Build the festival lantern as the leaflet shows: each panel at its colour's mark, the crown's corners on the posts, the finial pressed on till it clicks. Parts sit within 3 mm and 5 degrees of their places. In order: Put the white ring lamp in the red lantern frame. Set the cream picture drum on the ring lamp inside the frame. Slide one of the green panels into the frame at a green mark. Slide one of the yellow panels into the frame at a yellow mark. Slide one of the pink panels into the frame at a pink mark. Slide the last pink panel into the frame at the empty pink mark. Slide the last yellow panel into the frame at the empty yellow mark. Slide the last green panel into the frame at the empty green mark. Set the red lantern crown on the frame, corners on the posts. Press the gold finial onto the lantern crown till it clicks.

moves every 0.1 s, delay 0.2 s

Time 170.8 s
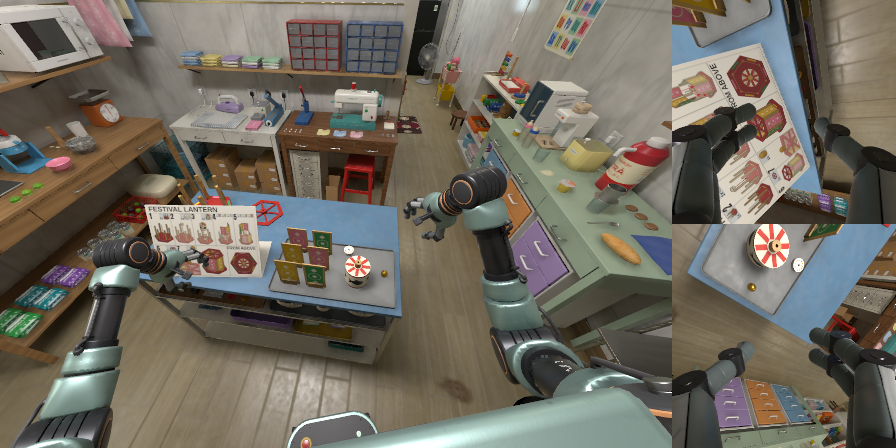C547 R554617364489588546445456571050t500464646i512531647m488531647e581618281 L383654344502593536449532420054t500537646i512466647m488466647e395618246

Rt500512498i500494499m500494499 L464488491494514522500i500497500m500497500
Rt500498501i500506501m500506501 L471489492495512518500t500504501i500494501m500494501
L480492494496508513500
L490495496498504507500
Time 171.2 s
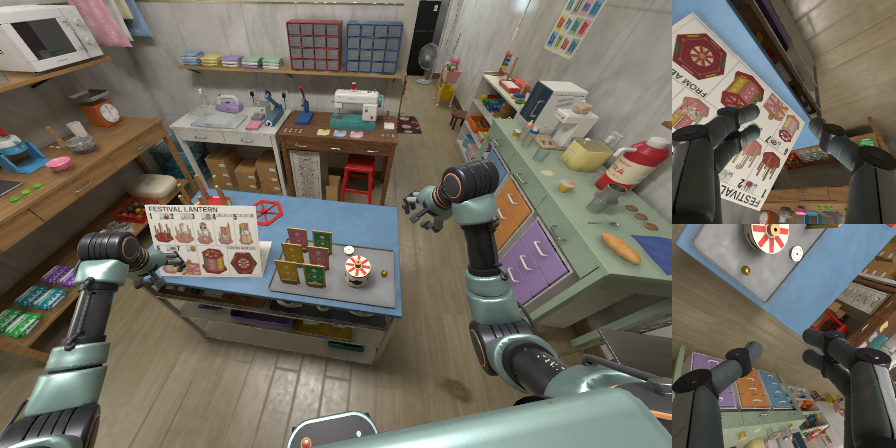C547 R553615366493587549440457567038t500471645i512527646m488527646e576619283 L366649340478593530425504434051t500535646i512467647m488467647e392616246

R500499499
hold
hold
hold
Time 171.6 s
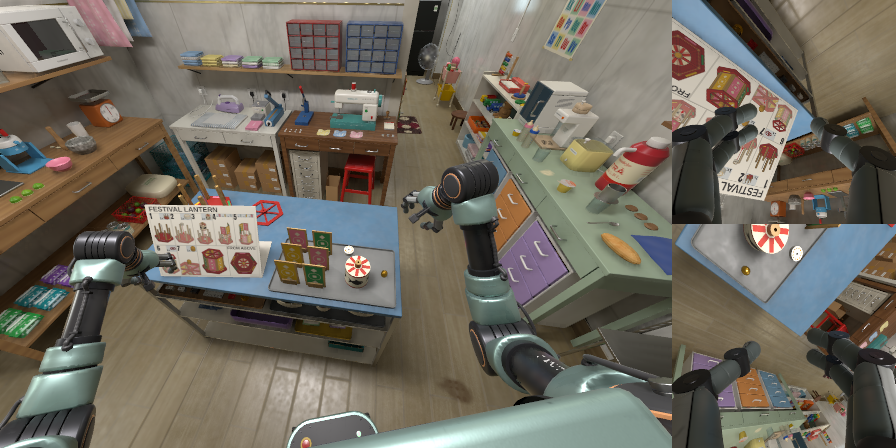C547 R553615366493587549440457567045t500468645i512530646m488530646e575619283 L364649340475592530424500435052t500535646i512466647m488466647e391616246

hold
hold
R501499498 L501498498
hold
R501499498
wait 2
R501499499
